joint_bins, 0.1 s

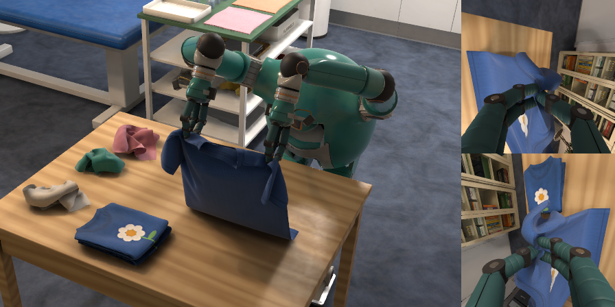R joints 152 45 -78 51 -93 92 38, 713 -113 1089, 52 0 -86, -86 -1 -52, 0, tips 0 -6 143, 12 6 145, -12 7 145. L joints 158 47 -95 53 -80 85 38, 710 121 1086, 51 0 -86, 86 0 51, 0, tips 0 6 142, 12 -7 144, -12 -7 145. Torso joints 274. Base. Camera 1959 625 1978, -75 -37 -55, -46 89 2

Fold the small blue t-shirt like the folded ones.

132 127 128 124 126 126 126 0 128 128 128 128 128 128 128 128 128 131 127 128 124 125 126 125 1 128 128 128 128 128 128 128 128 128 128 128 128 128
